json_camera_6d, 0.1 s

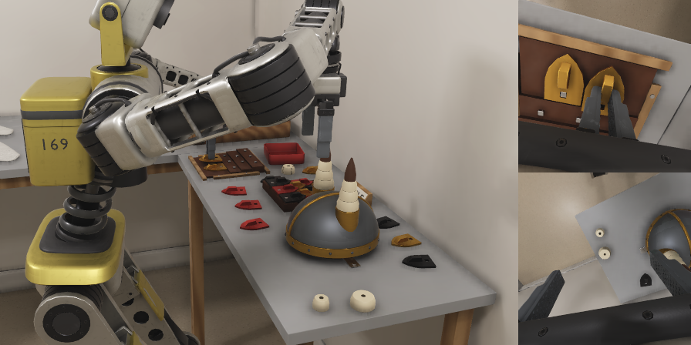R 97 -59 1017, -2 93 37, -13 -37 92, 110. L -151 -57 1814, -4 93 36, -33 -35 88, 11. Base. Camera 651, 2 -93 -37
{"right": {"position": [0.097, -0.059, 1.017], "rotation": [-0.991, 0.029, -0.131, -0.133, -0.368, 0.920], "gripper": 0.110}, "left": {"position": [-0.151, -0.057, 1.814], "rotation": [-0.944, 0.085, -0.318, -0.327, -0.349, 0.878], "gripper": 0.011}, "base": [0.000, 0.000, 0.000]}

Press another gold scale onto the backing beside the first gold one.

{"right": {"position": [0.097, -0.059, 1.017], "rotation": [-0.991, 0.029, -0.131, -0.133, -0.367, 0.921], "gripper": 0.110}, "left": {"position": [-0.151, -0.055, 1.815], "rotation": [-0.944, 0.085, -0.319, -0.328, -0.348, 0.878], "gripper": 0.000}, "base": [0.000, 0.000, 0.000]}
